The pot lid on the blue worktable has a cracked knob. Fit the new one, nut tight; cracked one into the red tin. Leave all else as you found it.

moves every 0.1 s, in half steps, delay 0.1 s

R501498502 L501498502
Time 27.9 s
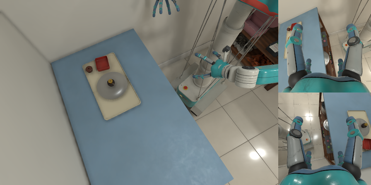C565 R529672456512567427411539522126t500427623i572500623m500572623r428500623e582667522 L569672366459561568566469568126t500573623i573500623m500427623r427500623e660648348

B502500504
B507500513
R499498498 L499498498 B514500528
B521501541
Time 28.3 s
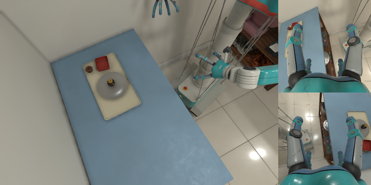C565 R527672453513567427410539520126t500427623i572500623m500572623r428500623e580667521 L569672363457561567565469570126t500573623i573500623m500427623r427500623e660648348

L500500496 B527502553
R500498496 B533502562
L502498499 B537504567
B539505569
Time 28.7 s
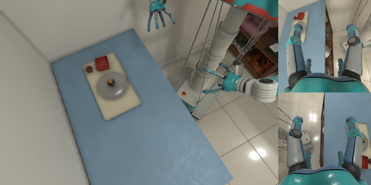C565 R520672426525567430408539505126t500427623i572500623m500572623r428500623e562667504 L576672345447561559552469580126t500573623i573500623m500427623r427500623e668648345

B540506569
B540508562
B538510552
B535511543
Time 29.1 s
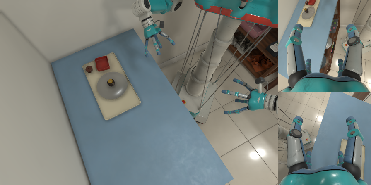C565 R517672386542567439410540482126t500427623i572500623m500572623r428500623e539667472 L592672322434561544531469590126t500573623i573500623m500427623r427500623e681648345

B531513534
B526514523
B520515512
R498498505 L497496504 B513516500
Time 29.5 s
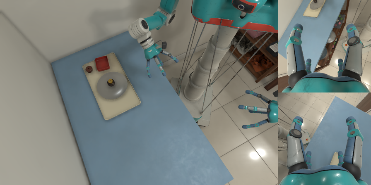C565 R520673358551567447414540467126t500427623i572500623m500572623r428500623e526667443 L604672307428561532516469594126t500573623i573500623m500427623r427500623e689648345

L497496504
R502496508
hold
R500496500
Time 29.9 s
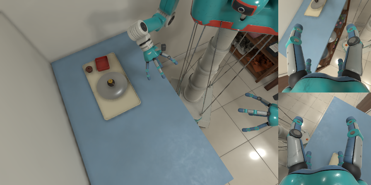C565 R518672360550567446413539469126t500427623i572500623m500572623r428500623e526667444 L601672306428561534518469593126t500573623i573500623m500427623r427500623e687648342

R499498498
L500498500
hold
hold
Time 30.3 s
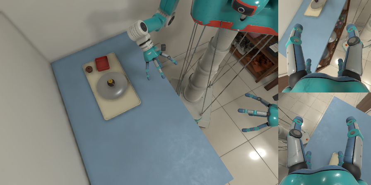C565 R518673360550567446413540469126t500427623i572500623m500572623r428500623e526667444 L601672306428561534518469593126t500573623i573500623m500427623r427500623e687648342

hold
hold
R478494504512512501500t500505500i495500500m500495500r505500500e467492510 B500500500
R455488509521524501500t500512500i488500500m500488500r512500500e433484518
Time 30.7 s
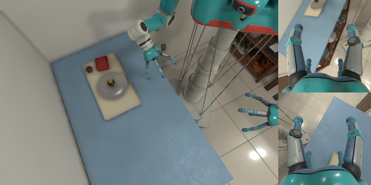C565 R517672360549568446413540471126t500428623i572500623m500572623r428500623e526667444 L601672306428561534518469593126t500573623i573500623m500427623r427500623e687648342

R447486511523526502500t500511500i489500500m500489500r511500500e423478520
R449486510524528504500t500509499i490500499m500490499r510500499e426474517
R451486509522528504500t500506499i490500499m500490499r510500499e437474509
R451486509521528505500t500505500i489500500m500489500r511500500e441472507
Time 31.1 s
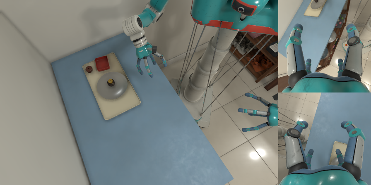C565 R506670362537579450409541497104t500441623i558500623m500558623r442500623e511663448 L601672306428561534518469593126t500573623i573500623m500427623r427500623e687648342

R451486509521530505500t500505500i488500500m500488500r512500500e445472505
R451488509521530505500t500506500i488500500m500488500r512500500e445468505
R453488510520530508500t500508500i489500500m500489500r511500500e449468505
R453488510518532509500t500509500i495500500m500495500r505500500e449466505
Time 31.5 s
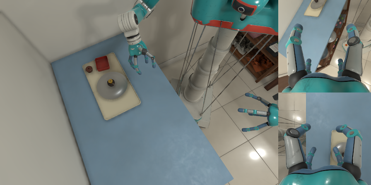C565 R495668364523587457410536524083t500448623i544500623m500544623r456500623e498657449 L601672306428561534518469593126t500573623i573500623m500427623r427500623e687648342

R453486508516532510500t500509500i496500500m500496500r504500500e453466504
R453486508516532510500t500508500e452462502
R453488508515532508500t500503500i489500499m500489499r511500499e455460500
R452488511513532509500t500517496i471500491m500471491r529500491e456458502
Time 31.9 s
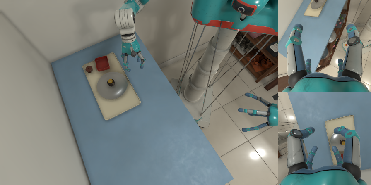C565 R482666366505594466418524552065t500459623i537500623m500537623r463500623e485646449 L601672306428561534518469593126t500573623i573500623m500427623r427500623e687648342

R452488511513532512500t500505499i495500499m500495499r505500499e467468496
R453488508511534513500t500499501i509500502m500509502r491500502e470468495
R453488508510534511500i516500504m500516504r484500504e469464495
R451488509508534512500e474472493
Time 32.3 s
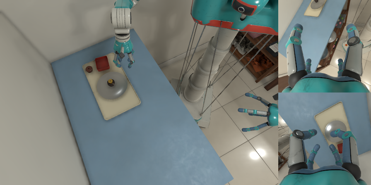C565 R471664368490596475433512573058t500463623i534500623m500534623r466500623e477638449 L601672306428561534518469593126t500573623i573500623m500427623r427500623e687648342

R451488509508534512500
R449486510506532513500
R449486510505532506500
R449488510505532497500
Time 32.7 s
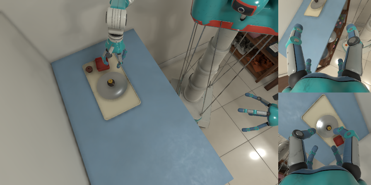C565 R461662369478596483450504586062t500462623i538500623m500538623r462500623e475636447 L601672306428561534518469593126t500573623i573500623m500427623r427500623e687648342

R449488510505530488500
R449488510506528481500e480476483
R448488508507528479500e470454488
R446486509507528479500e466444490
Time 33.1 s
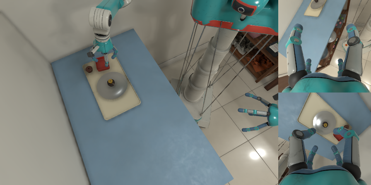C565 R450660371486599492471503596063t500462623i538500623m500538623r462500623e472633443 L601672306428561534518469593126t500573623i573500623m500427623r427500623e687648342

R447486511507528479500e468442489
R452488511508526480500e476454483
R471490505505516488500e488476486
R492496502
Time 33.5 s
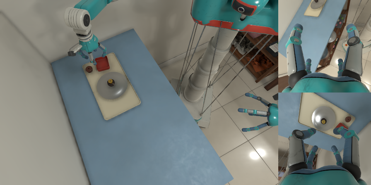C565 R439658373501600500492500600063t500462623i538500623m500538623r462500623e465621439 L601672306428561534518469593126t500573623i573500623m500427623r427500623e687648342

hold
hold
hold
hold
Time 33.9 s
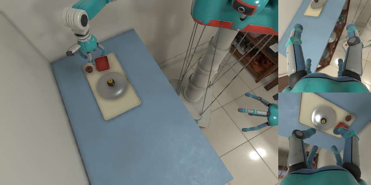C565 R439658373500600500492500600063t500462623i538500623m500538623r462500623e465621439 L601672306428561534518469593126t500573623i573500623m500427623r427500623e687648342

R501496502
hold
hold
hold
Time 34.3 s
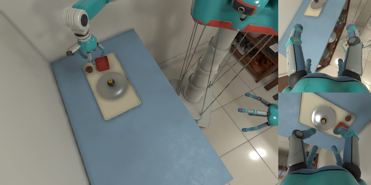C565 R439658373500600500492500600063t500462623i538500623m500538623r462500623e465621439 L601672306428561534518469593126t500573623i573500623m500427623r427500623e687648342

R498500501 L501500502
R500508500e503516496 L501508502e510502493
R501518502e504532496 L501518502e514508488
R501528502e504544496 L500528500e514518488
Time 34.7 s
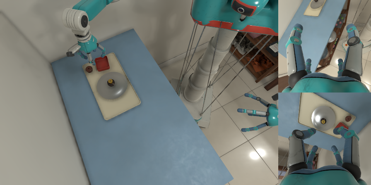C565 R439659373500600500492500600063t500462623i538500623m500538623r462500623e465622439 L601674306428561534518469593126t500573623i573500623m500427623r427500623e688648341

R500536500e504550496 L500536500e511526490
R500546500e506554495 L500546500e510532493
R501548502e504554496 L501548502e508534494
R501544502e505552497 L501544502e506534495
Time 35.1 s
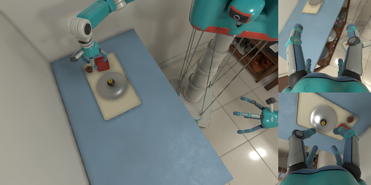C565 R439669373500600500492500600063t500462623i538500623m500538623r462500623e466633438 L601684306428561534518469593126t500573623i573500623m500427623r427500623e691654339

R501536502e503548496 L501536502e504534496
R500534500e503546496 L500534500e504534496
R500538500e503546496 L501538502e504536496
R501540502e503548496 L501540502e504536496
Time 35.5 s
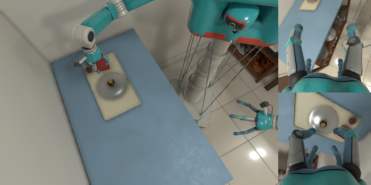C565 R439678373500600500492500600063t500462623i538500623m500538623r462500623e467644437 L601693306428561534518469593126t500573623i573500623m500427623r427500623e692661338

R501542502e504550498 L501540502e503536496
R501538502e503546496 L500536500e503536496
R501536502e503546496 L500538500e503536496
R501534502e503546496 L501536502e504536496
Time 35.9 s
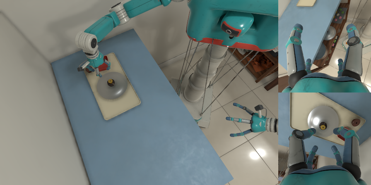C565 R439688373500600500492500600063t500462623i538500623m500538623r462500623e468657436 L601703306428561534518469593126t500573623i573500623m500427623r427500623e693671337

R501538502e503548496 L501538502e503536496
R501540502e503548496 L501538502e503536496
R500538500e502546495 L501538502e503536496
R500536500e502546495 L500536500e503536496
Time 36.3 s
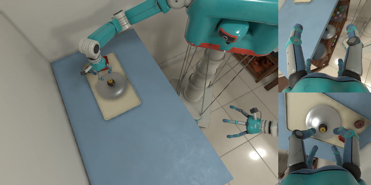C565 R439696373500600500492500600063t500462623i538500623m500538623r462500623e468665435 L601711306428561534518469593126t500573623i573500623m500427623r427500623e693677336

R501538502e504550494 L500538500e503536496
R501538502e505550493 L501538502e504536496
R500536500e504548494 L501534502e504534496
R500528500e500542496 L500528500e505532493
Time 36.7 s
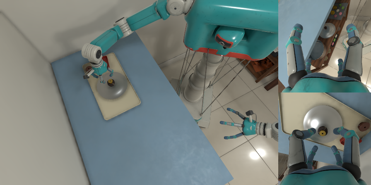C565 R439705373500600500492500600063t500462623i538500623m500538623r462500623e469675434 L601720306428561534518469593126t500573623i573500623m500427623r427500623e694685336

R501518502e498530496 L500518500e505524493
Re499516498 L501508502e504510496
hold
hold
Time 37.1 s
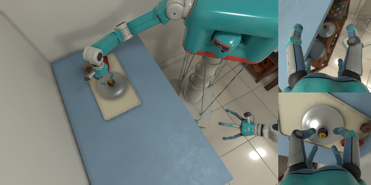C565 R439708373500600500492500600063t500462623i538500623m500538623r462500623e469682433 L601724306428561534518469593126t500573623i573500623m500427623r427500623e695690334

hold
hold
R510516506t500502500i498500500m500498500r502500500e502500517
R519532511t500505500i495500500m500495500r505500500e503500532
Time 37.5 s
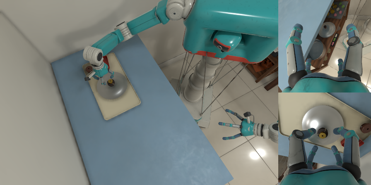C565 R439709373500600500492500600062t500462623i538500623m500538623r462500623e469682433 L601724306428561534518469593126t500573623i573500623m500427623r427500623e695690334

R520534513t500505500i495500500m500495500r505500500e501496533
R516532510t500506500i495500500m500495500r505500500e501494529
R513528507t500506500i495500500m500495500r505500500e503500519
R509526504t500506500i495500500m500495500r505500500
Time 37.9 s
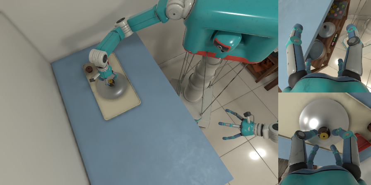C565 R443717375500600500492500600051t500468623i532500623m500532623r468500623e469681440 L601724306428561534518469593126t500573623i573500623m500427623r427500623e695690334

R506524504t500506500i495500500m500495500r505500500
R502520504t500506500i495500500m500495500r505500500
R501516502t500506500i495500500m500495500r505500500
R500512500t500506500i495500500m500495500r505500500
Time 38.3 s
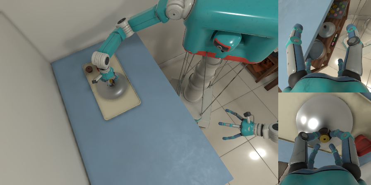C565 R444722376500600500492500600037t500476623i527500623m500527623r473500623e471683442 L601724306428561534518469593126t500573623i573500623m500427623r427500623e695690334

R500508500t500506500i495500500m500495500r505500500
R500504500t500506500i495500500m500495500r505500500
Rt500506500i495500500m500495500r505500500
R501500502501500502500t500500499i495500500m500495500r505500500
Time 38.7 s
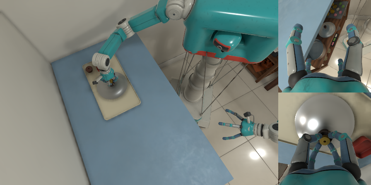C565 R444724376500600500492500600025t500483624i521500623m500521623r479500623e471684442 L601724306428561534518469593126t500573623i573500623m500427623r427500623e695690334

Rt500499499i494500500m500494500r505500500
R501502502i494500500m500500499r506500500
R501502502500498500500t500501500i498500499m500498499r502500499
R501504502500496500500t500517491i476500485m500476486r523500486
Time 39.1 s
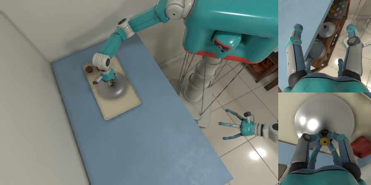C565 R444724376499600500492500600024t500482623i518500624m500519624r483500624e471684442 L601724306428561534518469593126t500573623i573500623m500427623r427500623e695690334

R501506502500494500500t500530479i460500464m500459466r539500465
R501508502499490498500t500536467i454500446m500454448r545500447
R501512502499478498500t500535468i455500448m500455449r544500449
R501512502502462499500t500534469i455500450m500455450r544500451
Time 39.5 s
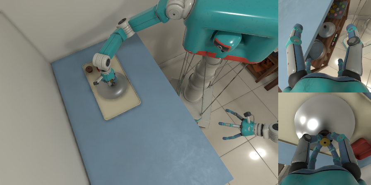C565 R444725376500600499485500599018t500485622i516500622m500516622r485500622e471684442 L601724306428561534518469593126t500573623i573500623m500427623r427500623e695690334

R501512502502434499500i455500451m500455451
R501512502501406497500r544500452
R499512503501392497500
R499512503501388497500
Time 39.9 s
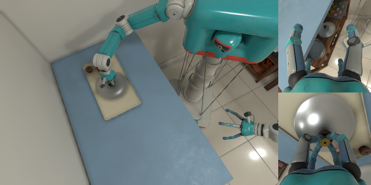C565 R444725376499600500435500576018t500486621i516500622m500516622r485500622e469680443 L601724306428561534518469593126t500573623i573500623m500427623r427500623e695690334

R498512501499388498500
R500512500500388500500
R500512500502390499500
R498512501501390497500
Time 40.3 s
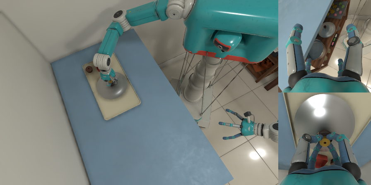C565 R444725376499600500400499493018t500486621i516500622m500516622r485500622e466672445 L601724306428561534518469593126t500573623i573500623m500427623r427500623e695690334

R500512500501388497500
R500512500502388499500
R500512500502388499500i456500452
R500512500501388497500
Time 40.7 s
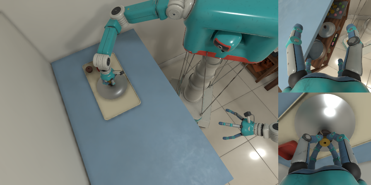C565 R444725376499600500438499421018t500485621i516500622m500516622r485500622e464666445 L601724306428561534518469593126t500573623i573500623m500427623r427500623e695690334

R500512500501388497500
R500510500502388499500
R502510499502388499500
R502510499501388497500
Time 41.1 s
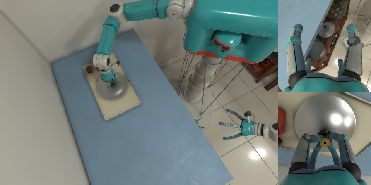C565 R444725376499600500507500400018t500485621i516500622m500516622r485500622e463663445 L601724306428561534518469593126t500573623i573500623m500427623r427500623e695690334

R502510499501388497500
R502510499499390498500
R502510499500390500500
R503510501502388499500
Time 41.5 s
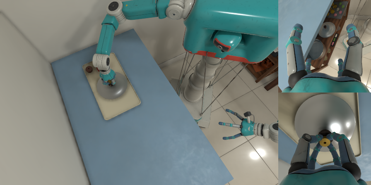C565 R444725376500600500578500438018t500485621i516500622m500516622r485500622e462659445 L601724306428561534518469593126t500573623i573500623m500427623r427500623e695690334

R503510501502388499500
R503510501501388497500
R501510502501390497500
R501510502502390499500
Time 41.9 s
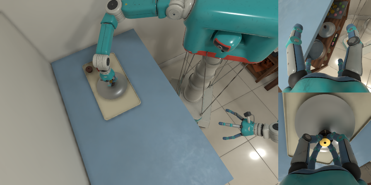C565 R444725376500600500599500516018t500486621i516500622m500516622r485500622e461656444 L601724306428561534518469593126t500573623i573500623m500427623r427500623e696690334

R501510502500388500500
R501510502500396500500
R501510502500434500500m500455449
hold
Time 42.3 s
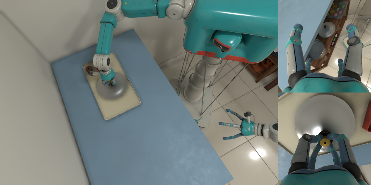C565 R444725375499600500560501580018t500486621i516500622m500516622r485500622e460653444 L601724306428561534518469593126t500573623i573500623m500427623r427500623e696690334

hold
hold
R501506502t500520487i471500481m500470480r529500481
R501502502t500501500i499500500m500499500r501500500
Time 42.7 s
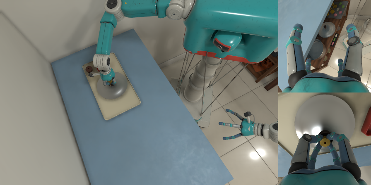C565 R444725375499600500557501582018t500486621i516500622m500516622r485500622e460653444 L601724306428561534518469593126t500573623i573500623m500427623r427500623e696690334

R499498503t500499500i501500500m500501500r499500500
R499496503502506499500t500498500i502500500m500502500r498500500
R501496502500544500500t500497499i502500499m500502499r498500499
R501494502498584501500t500493500i507500500m500506500r493500500
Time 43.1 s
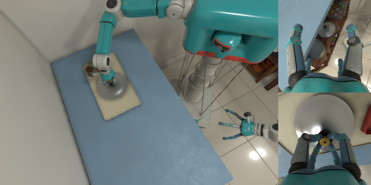C565 R444725376500600501562500579024t500482622i519500623m500519622r482500623e460653444 L601724306428561534518469593126t500573623i573500623m500427623r427500623e696690334

R501492502498602501500t500491500i508500500m500507500r491500500
R501494502500604500500t500494501m500506501r493500501
R501496502500604500500
R500494500500606500500
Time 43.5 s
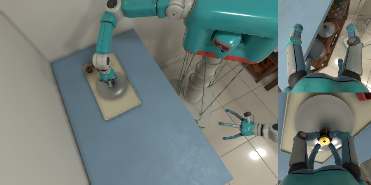C565 R444724376500600500599500515038t500474622i526500623m500526623r474500623e461654444 L601724306428561534518469593126t500573623i573500623m500427623r427500623e696690334

R500494500500606500500
R500494500498606501500
R501496502498606501500
R501498502500606500500
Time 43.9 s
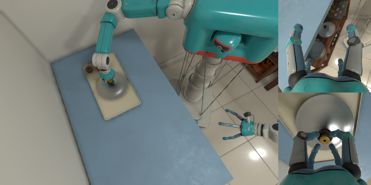C565 R444723376500600500579500439039t500474623i527500623m500526623r473500623e461655445 L601724306428561534518469593126t500573623i573500623m500427623r427500623e696690334

R501498502500604500500
R500498500500606500500
R501498502500606500500
R501498502500606500500
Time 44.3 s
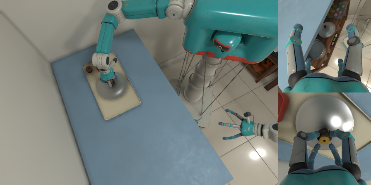C565 R444723376500600500512500401039t500474623i527500623m500526623r473500623e461658445 L601724306428561534518469593126t500573623i573500623m500427623r427500623e696690334

R501498502500606500500
R500498500500604500500
R500498500501604502500
R500498500501606502500
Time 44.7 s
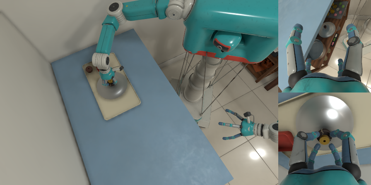C565 R444723376500600500430500429039t500474623i527500623m500526623r473500623e462662445 L601724306428561534518469593126t500573623i573500623m500427623r427500623e696690334

R501498502498606501500e508526503
R501498502498606501500
R501498502500606500500
R500496500500604500500
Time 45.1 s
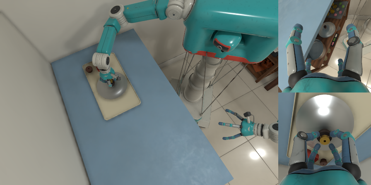C565 R444723376500600500400500492039t500474623i527500623m500526623r473500623e464666446 L601724306428561534518469593126t500573623i573500623m500427623r427500623e696690334

R501498502500604500500
R501498502501606502500
R500498500501606502500
R502498499500606500500
